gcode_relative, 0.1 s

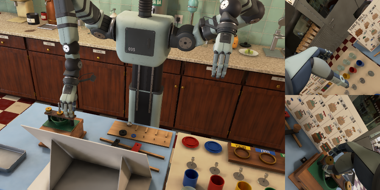R 462 -194 162, -1 0 -100, 99 12 -1, 32, tips 13 17 105, 20 62 106, 6 61 105, -8 34 56. L 438 344 445, 0 0 -100, -100 0 0, 81, tips 13 10 103, 18 -89 104, 3 -89 105, -11 -90 102. Base. Camera 1241 282 776, -84 -19 -51, -25 97 6

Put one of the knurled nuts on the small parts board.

T1 G91 G1 X0.3 Y-0.9 Z-0.2 A-0.3 B-0.1 C-8.4 S32.0
T2 G91 G1 X0.0 Y-0.6 Z0.1
